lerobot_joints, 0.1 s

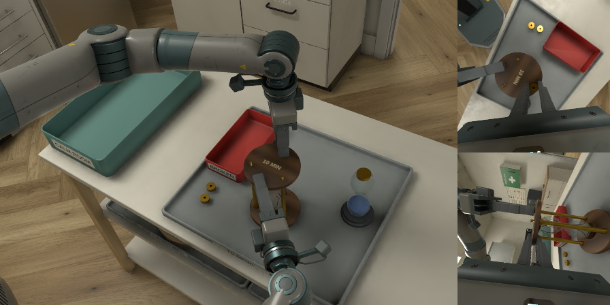R joints 16 1 -28 85 -91 41 12, 611 166 184, 36 93 0, 0 0 -100, 10. L joints 72 30 -76 78 -106 92 19, 702 205 204, 0 0 -100, 45 89 0, 23. Torso joints 858. Base. Camera 309 -376 1015, 27 60 -76, 84 -52 -11
{"right_j1.pos": 15.6, "right_j2.pos": 0.8, "right_j3.pos": -28.0, "right_j4.pos": 84.9, "right_j5.pos": -91.2, "right_j6.pos": 41.2, "right_j7.pos": 12.3, "right_grip.pos": 8, "left_j1.pos": 72.5, "left_j2.pos": 29.9, "left_j3.pos": -75.9, "left_j4.pos": 78.3, "left_j5.pos": -106.2, "left_j6.pos": 91.7, "left_j7.pos": 19.5, "left_grip.pos": 18, "t1.pos": 858.2, "forward.pos": 0.0, "left.pos": 0.0, "turn_left.pos": 0.0}

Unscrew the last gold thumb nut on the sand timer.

{"right_j1.pos": 15.6, "right_j2.pos": 0.9, "right_j3.pos": -28.0, "right_j4.pos": 84.9, "right_j5.pos": -91.3, "right_j6.pos": 41.2, "right_j7.pos": 12.6, "right_grip.pos": 0, "left_j1.pos": 70.7, "left_j2.pos": 29.2, "left_j3.pos": -72.5, "left_j4.pos": 77.8, "left_j5.pos": -108.2, "left_j6.pos": 93.8, "left_j7.pos": 57.6, "left_grip.pos": 13, "t1.pos": 858.2, "forward.pos": -0.1, "left.pos": 0.0, "turn_left.pos": 0.0}
